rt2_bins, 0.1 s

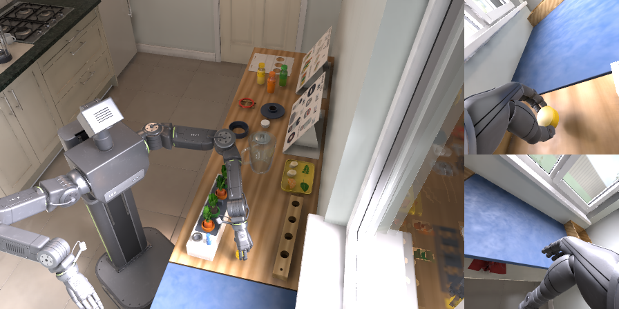R 469 -362 1111, 0 0 -100, 100 0 0, 81, tips 13 -10 103, 18 89 104, 3 90 105, -11 90 102, -24 88 86. L 620 176 899, 1 0 -100, -87 50 0, 32, tips 13 -18 104, 20 -63 106, 5 -62 105, -8 -33 50, -18 -33 45. Base. Camera 1168 -435 2306, -49 50 -71, 72 69 0

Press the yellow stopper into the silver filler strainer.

0 128 128 128 128 128 128 0 128 128 128 128 128 128 128 128 128 128 128 128 128 128 128 127 119 141 128 128 131 201 128 128 128 128 128 128 128 128 128 128 128 128 128 128 128 128 128 128
